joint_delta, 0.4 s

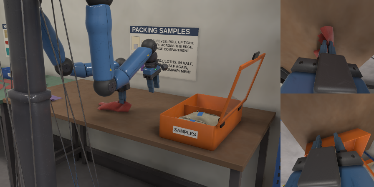R joints 9 -4 126 2 -109 -97, 432 -264 195, 24 -1 -97, 97 -1 24, 43. L joints -30 17 78 -2 -92 -60, 491 -14 65, 6 0 -100, -100 0 -6, 9. Torso joints 792. Base. Camera -800 -984 560, 81 53 -27, 55 -84 0

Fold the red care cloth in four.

R500500499500500500500 L472530411506549529496 B500500500
